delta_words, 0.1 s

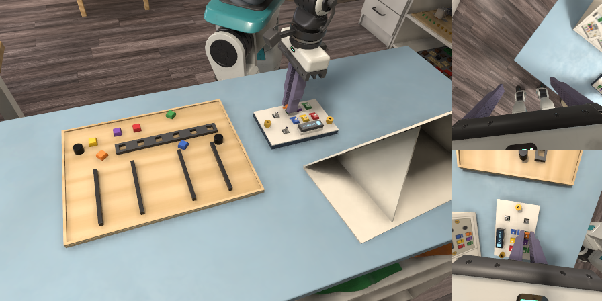R 169 510 588, 0 100 0, -32 0 95, 14. L 519 318 902, 0 100 0, -41 0 -91, 128. Base. Camera 552, 2 76 65, 100 -3 0

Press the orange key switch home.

R down 4 close 7 L right 0 B500500500
